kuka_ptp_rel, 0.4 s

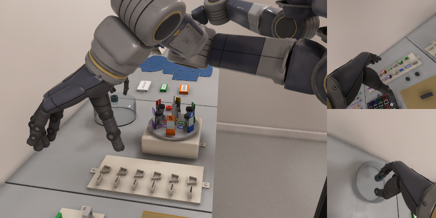R joints 39 91 -121 53 84 -35 44, 684 -368 135, 0 1 -100, 96 -29 -1, 44, tips 15 17 124, 24 76 125, 6 77 125, -10 40 66, -21 39 60. L joints -22 91 67 101 -59 -102 -69, 497 343 358, 0 0 -100, -100 0 0, 96, tips 15 12 123, 21 -106 124, 4 -106 125, -13 -107 122, -28 -104 102. Torso joints 696. Base. Camera 302 710 612, 16 -88 -44, -98 -18 1

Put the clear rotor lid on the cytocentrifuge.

R: PTP_REL {A1 -5.62, A2 -4.33, A3 0.92, A4 -11.91, A5 0.55, A6 -2.05, A7 0.90}
R: GRIP(44.5)
L: PTP_REL {A1 -0.06, A2 -0.03, A3 -0.01, A4 0.25, A5 0.02, A6 -0.08, A7 -0.14}
